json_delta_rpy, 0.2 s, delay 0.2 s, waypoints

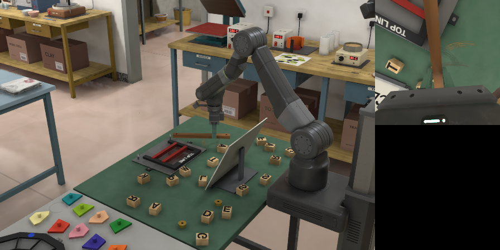R 579 -144 77, -2 3 -100, 53 -85 -4, 23. Base. Camera -433 1418 1024, 54 -72 -43, -81 -59 -2

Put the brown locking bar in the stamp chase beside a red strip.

{"arm": {"position": {"x": 109.2, "y": 53.4, "z": -0.5}, "rotation": {"roll": 1.9, "pitch": 0.3, "yaw": 27.3}, "grip": 0.11}, "base": {"forward": 0.3, "left": -0.4, "turn_left": 0.0}}
